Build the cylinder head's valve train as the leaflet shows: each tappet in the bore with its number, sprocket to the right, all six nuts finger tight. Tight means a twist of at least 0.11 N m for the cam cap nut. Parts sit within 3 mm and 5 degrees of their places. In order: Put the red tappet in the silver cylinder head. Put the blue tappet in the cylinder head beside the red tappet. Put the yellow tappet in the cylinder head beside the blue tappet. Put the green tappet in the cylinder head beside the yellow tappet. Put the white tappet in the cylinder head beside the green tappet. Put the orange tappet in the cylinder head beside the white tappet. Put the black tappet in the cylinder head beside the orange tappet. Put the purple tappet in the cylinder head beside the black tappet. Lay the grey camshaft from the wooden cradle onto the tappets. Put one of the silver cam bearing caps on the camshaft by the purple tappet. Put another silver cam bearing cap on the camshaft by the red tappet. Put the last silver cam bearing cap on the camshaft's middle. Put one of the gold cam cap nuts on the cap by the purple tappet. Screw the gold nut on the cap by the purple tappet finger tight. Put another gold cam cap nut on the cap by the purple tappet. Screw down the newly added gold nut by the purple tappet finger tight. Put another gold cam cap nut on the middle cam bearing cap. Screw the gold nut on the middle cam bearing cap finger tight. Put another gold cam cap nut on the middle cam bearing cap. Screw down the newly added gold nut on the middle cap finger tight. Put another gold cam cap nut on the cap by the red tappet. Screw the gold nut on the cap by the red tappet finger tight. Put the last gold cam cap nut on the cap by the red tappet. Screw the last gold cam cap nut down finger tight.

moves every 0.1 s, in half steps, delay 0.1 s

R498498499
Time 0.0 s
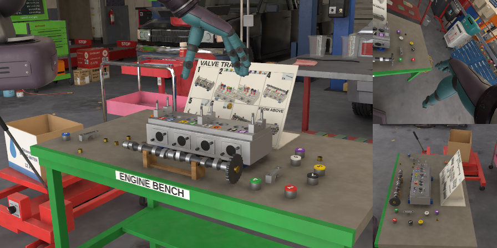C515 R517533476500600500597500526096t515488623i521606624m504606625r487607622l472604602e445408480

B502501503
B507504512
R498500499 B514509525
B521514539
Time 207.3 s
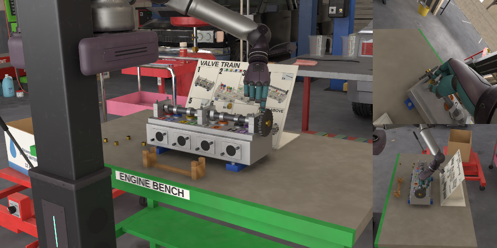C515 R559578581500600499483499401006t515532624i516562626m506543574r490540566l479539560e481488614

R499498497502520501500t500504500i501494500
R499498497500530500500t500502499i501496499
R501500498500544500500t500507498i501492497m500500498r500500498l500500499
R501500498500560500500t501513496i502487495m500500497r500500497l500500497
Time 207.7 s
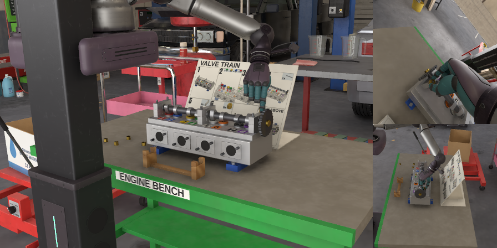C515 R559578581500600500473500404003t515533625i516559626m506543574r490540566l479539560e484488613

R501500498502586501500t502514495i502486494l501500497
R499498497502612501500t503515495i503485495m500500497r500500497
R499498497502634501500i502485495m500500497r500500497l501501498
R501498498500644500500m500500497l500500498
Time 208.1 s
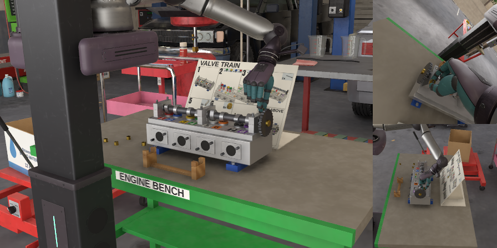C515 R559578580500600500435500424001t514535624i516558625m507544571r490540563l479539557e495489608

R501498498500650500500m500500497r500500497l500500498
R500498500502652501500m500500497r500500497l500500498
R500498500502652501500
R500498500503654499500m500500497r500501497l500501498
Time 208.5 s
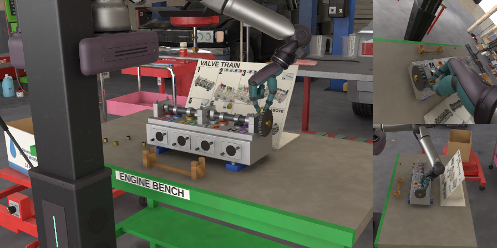C515 R559578580500600499400500497001t514535624i516558626m507544568r490540560l479540554e510486598

R500498500503654499500
R501498498501654498500
R501498498501652498500m500501498r500501499l500501499e490442497
R501498498500652500500
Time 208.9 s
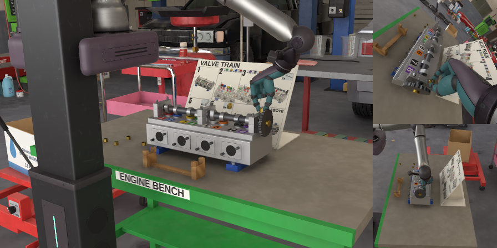C515 R559578581500600500434500575001t516535624i516558626m507544565r490541557l479540552e515477593

R501498498501652498500
R501498498501652498500m500500499r499501499l500501499e454440520
R499498497501652498500
R499498497500650500500e426446537
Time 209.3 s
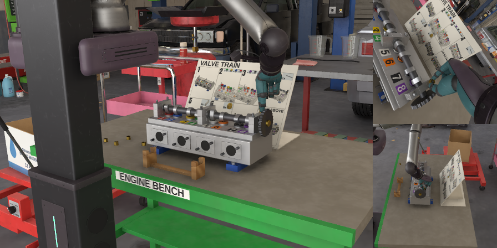C515 R559578581500600500515500599002t517534624i516557626m507545563r490542556l478542551e510467595

R500498496500646500500
R498498495498638499500
R497498496498616499500e420472536
R497498496498592499500
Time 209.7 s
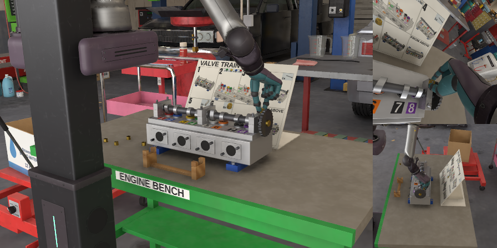C515 R559578581499600501584500555002t516533624i516557625m507545563r490542556l478542551e498459600

R497498496498556499500
hold
hold
R499498497
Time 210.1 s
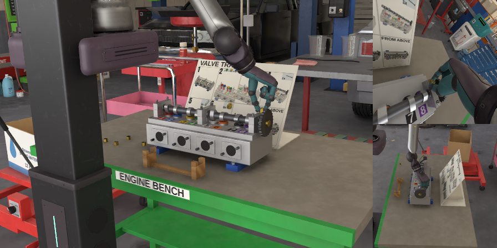C515 R559578581500600500599500517002t515534624i516558626m507545563r490542556l478542551e490456604

R499498497500500500500
hold
R499498497500514500500t503523491i504478490l501499501
R500498496500542500500t504531486i506470485r500501500
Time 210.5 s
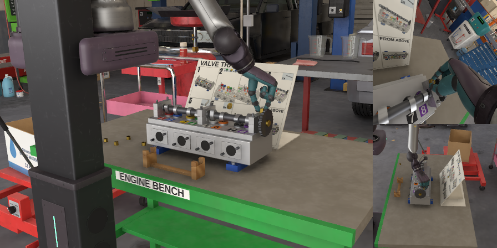C515 R559578581500600500599500515002t515534624i516558626m507545563r490542556l478542551e490456604

R498498495500566500500i506470484
R497498496500582500500t505532485i505469484
R498498495498584499500l500500499
R497498496498582499500i506470484
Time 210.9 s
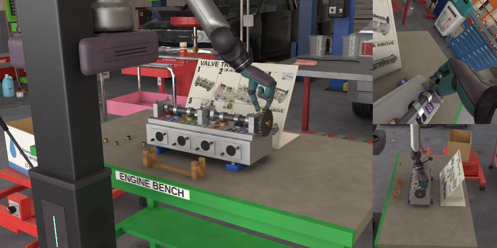C515 R559578581500600501598500479001t515535624i516557625m507545563r490543556l478541552e485456606

R497498496497574501500
R497498496499566502500
R497498496499556502500
R496498494500546500500
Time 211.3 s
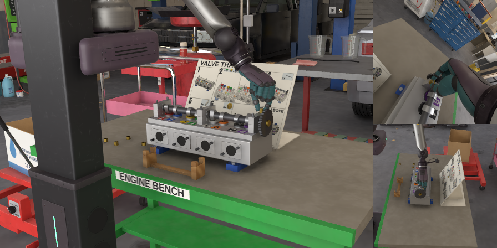C515 R559578581500600500581500441001t512535624i517557625m507545563r490543556l478541551e480458608

R496498496500538500500t511532485e504510502
R496498496499532502500
R496498496499526502500
R496498496499522502500
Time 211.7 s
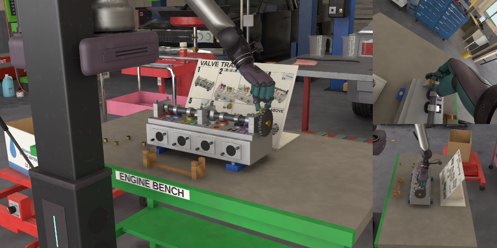C515 R559578581501600500566500425001t511535624i517557625m507545563r490543556l478541551e480460609

R496498496499518502500t513532485
R496498496499516502500
R496498496499512502500
R496498496500512500500t514532485
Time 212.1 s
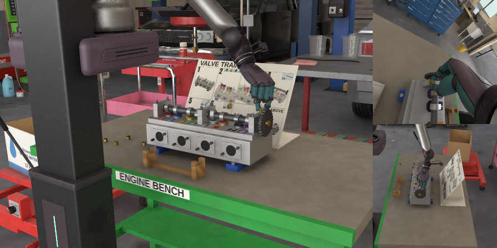C515 R559578581500600500557500418001t511535624i517557625m507545563r490543556l478541551e481461609

R496498496500510500500
R496498496500510500500
R496498496499508502500t515532485i505471485
R496498496499506502500
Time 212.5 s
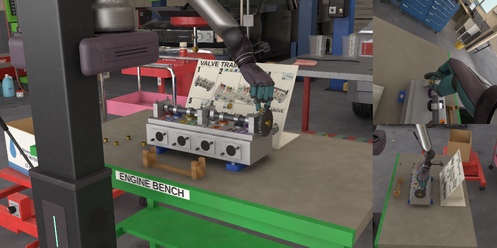C515 R559578581501600500553500415001t511535624i517557625m507545563r490543556l478541551e481462609

R496498496499506502500
R497498496500506500500t516533484
R497498496500506500500
R497498496500506500500
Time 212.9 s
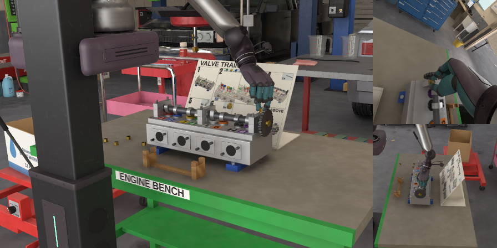C515 R559578581501600500549500413001t512535624i517557625m507545563r490543556l478541551e482462609

hold
hold
R497498496499502502500
Rt517533484
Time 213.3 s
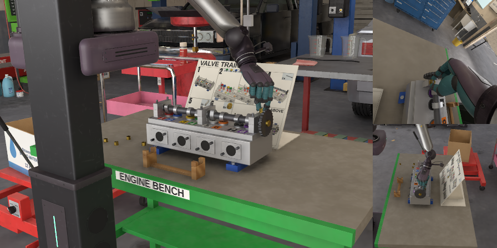C515 R559578581501600500548500412001t512535624i517557625m507545563r490543556l478541551e482462609

hold
hold
Rt513526490i503478490
R497496496t505509497i501492497
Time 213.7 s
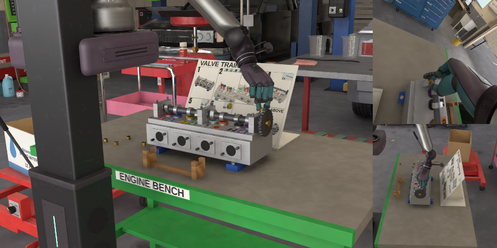C515 R559578581500600500547500412001t513534624i517557626m507545563r490543556l478541551e482462609

Rt500499500i500501500
Rt500497500i499503500
Rt500495500i499504500
Rt501491500i498509499m500499505r500498503l500500503
Rt502493500i498509499m500500505r500498506l500499503
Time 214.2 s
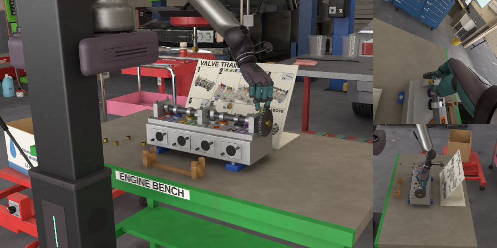C515 R558578580500600500547500412006t512531624i517561626m507545563r490543556l478541551e482462609

Rt502496500i499506500m500498506r500499504l501498506
Rt502500500i499505501m499500506r500500503l501499503
R502496496t501496500i499511501r500500502l501498503
R500482496i499512500m500501505l501499503
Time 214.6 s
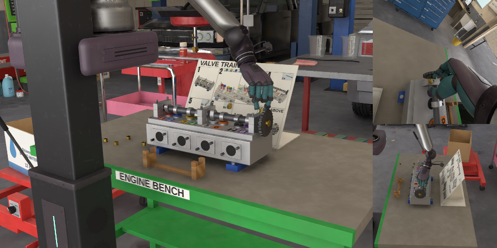C515 R558578581500600500547500412014t514525624i516565625m507543569r490541561l478540556e482462609

R500462496500496500500i499513500m500500502r500500502
R488442496500480500500i499512500m500500502r500500502
R468432502500458500500i499509501r500500502
R430438510500430500500i500499500r500500502l500501501
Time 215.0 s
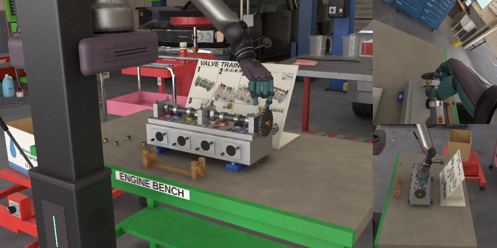C515 R558573581500600500549500413024t515521624i515577625m506544574r490541564l479538559e480458608

R397454518500406500500i500494500
R378476522500388500500r500499501
R372492524500378500500r500499501
R375504523500374500500
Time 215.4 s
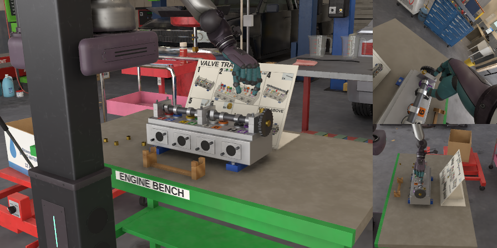C515 R544565583500600500583500445023t515521624i515575625m506544574r490541566l479539560e464445606

R379510523502374501500e414518511
R385514521502374501500e429544521
R387516520502374501500e446562529
R392520520502374501500e467576535
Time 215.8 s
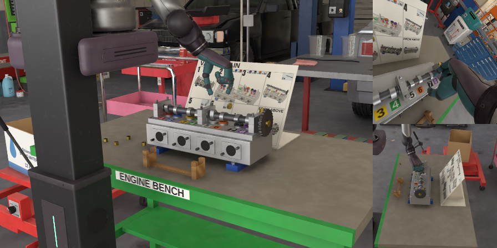C515 R524566587501600499599500514023t515521624i515574625m506544574r490540566l479539560e449446607

R393522518501372503500e484586537
R395524517501372503500e493590537
R395524519503372504500e496592531
R395526519503374504500e490590524
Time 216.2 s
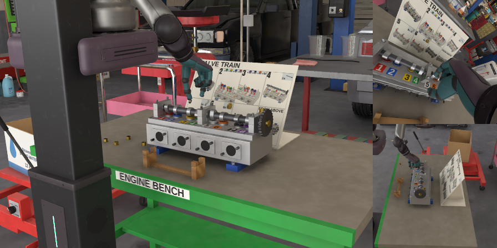C515 R506569591501600499565500576023t515521624i515574625m506544574r490540566l479539560e443459612

R393528518503374504500e478586518
R392532520501374503500e455580509
R387534520501374503500e438574498
R379540523501372503500e417562488
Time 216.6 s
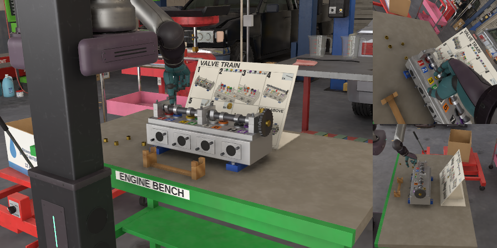C515 R488574595501600499498501600023t515521624i515574625m506544574r490540566l479539560e438473615

R372544524501374503500e396550475
R364548527502386501500e380540458
R359552528502406501500e375522447
R354554528502438501500e381502439
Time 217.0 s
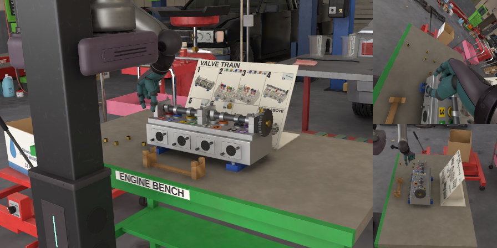C515 R467580599500600499434501575023t515521624i515574625m506544574r490540566l479539560e422481612

R353556527e394488434
R354558528e406482433
R355562527e417486434
R357566527e426492437
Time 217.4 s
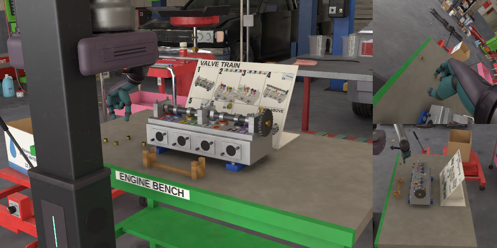C515 R443590604500600500416500554023t515521624i515574625m506544574r490540566l479539560e403481601

R361570525e435502441
R370572523e452510454
R388572518e462522463
R420564514e476530477
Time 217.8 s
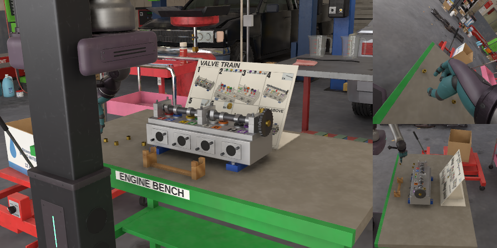C515 R420601609500600500416500554023t515521624i515574625m506544574r490540566l479539560e392481592

R452552507e485534486
R477532502
R491516500
R497506501
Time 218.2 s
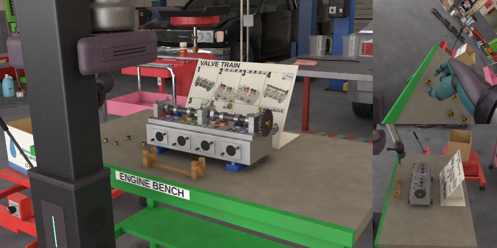C515 R409611611500600500416500554023t515521624i515574625m506544574r490540566l479539560e389485589

R500502500
hold
hold
hold
hold
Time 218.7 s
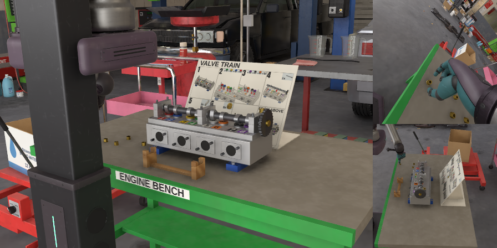C515 R409612611500600500416500554023t515521624i515574625m506544574r490540566l479539560e389486589

hold
R503498499
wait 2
R499508502500496500500t500504500i500496500
R498520504500494500500
R498528504500492500500t500504500i500496500
R499530502500492500500t500499500i500499500
R500522500t501503499i501496499m500500499r500500499
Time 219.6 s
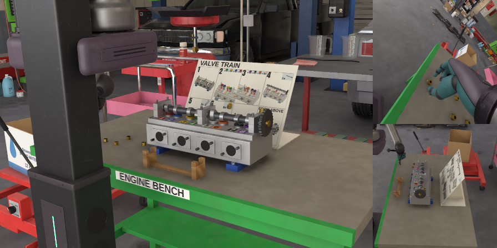C515 R408614612500600500415500552018t515524624i515571625m506544574r490540566l479539560e390488589

R500514500t500501500i500497500m500500501r500501500
Rt500504500i500497500m500500499
Rt501508499i501493499m500500497r500500498l500500498
Rt500499500i500501500m500501500r500499500l500499500
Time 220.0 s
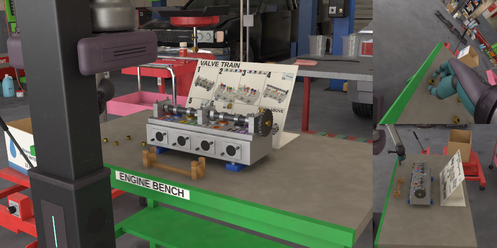C515 R408617612500600500413500550015t515526624i515568625m506543574r490541566l479539560e390491590

Rt500503499i500496499m500500501
Rt499496501i499503501r500500501l500500501
Rm500500501
Rt500502501i500498501
R501500498t500504500
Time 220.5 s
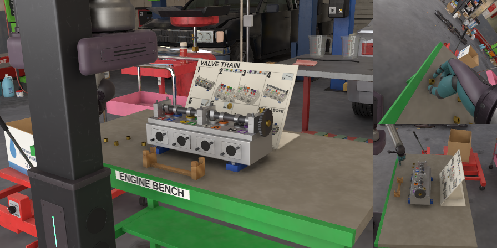C515 R408618612500600500413500550014t515527624i515568625m506543574r490540566l478539559e390491590

Rt500505500i500495500
Rt500505500i500495500
Rt500504500i500495500
Rt500504500i501495500
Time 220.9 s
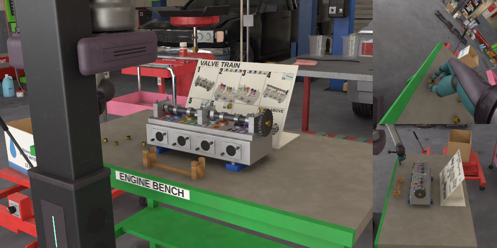C515 R408618612500600500413500550005t515533624i515562626m506544574r490540566l478539560e390491590

Rt500504500i501494500
Rt500503499i500496499
R502492496t501507497i501493497m500500498r500500498l501500499
R502478496t501511496i502489495m500500497r500500497l501500497e494484495
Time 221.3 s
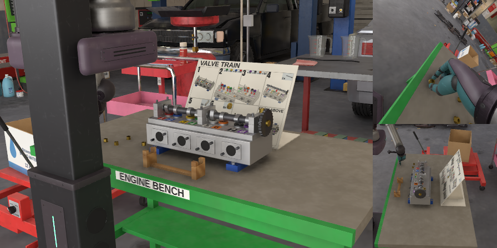C515 R408618612500600500413500550003t515534625i516559626m506544574r490540566l478539560e390491590

R516462495500492500500
R539454488500482500500t501511497m500500497r500500497
R571448479500466500500i501490497m500500497r500500497l501500498e515496519
R603446468499452502500m500500497l501501498e526512529
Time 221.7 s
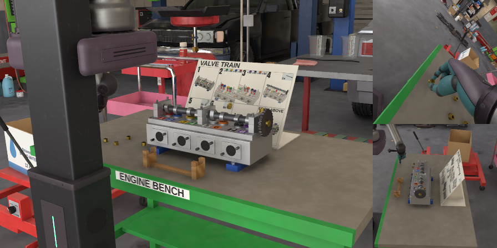C515 R412612611500600500411500545002t515534624i516558625m506544571r490540562l479539557e390488590

R625444459499436502500m500500497r500500497l500501498e532528534
R640444456499424502500m500500497l500500498e538544537
R646444454498416499500m500500497r500501497l500500498
R648444453498408499500
